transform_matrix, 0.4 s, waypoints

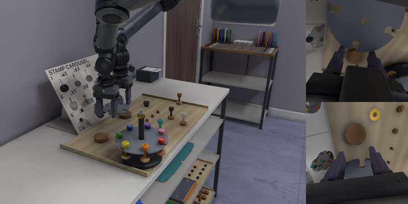R 499 -134 918, 0 -2 -100, -100 0 0, 54. L 499 5 918, 0 2 -100, -100 1 0, 53. Base. Camera -43 974 1420, 31 -87 -38, -94 -33 0
right matrix: 0.002 -1.000 0.002 0.499 -1.000 -0.002 -0.021 -0.134 0.021 -0.002 -1.000 0.918; gripper: 0.054
left matrix: -0.008 -1.000 0.000 0.499 -1.000 0.008 0.020 0.005 -0.020 0.000 -1.000 0.918; gripper: 0.053
base: 0.000 0.000 0.000

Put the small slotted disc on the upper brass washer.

right matrix: 0.016 -1.000 0.000 0.498 -1.000 -0.016 0.000 -0.127 0.000 0.000 -1.000 0.919
left matrix: -0.004 -1.000 0.000 0.499 -1.000 0.004 0.001 -0.002 -0.001 0.000 -1.000 0.919
base: 0.001 0.106 -0.001
